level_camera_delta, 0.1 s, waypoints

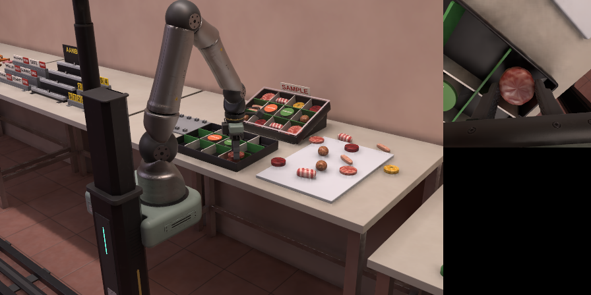R 30 714 1631, 0 100 0, 8 0 -100, 49. Base. Camera 762, -1 39 92, 100 3 0

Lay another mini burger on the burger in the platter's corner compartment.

R501515500500500500499 B500501500
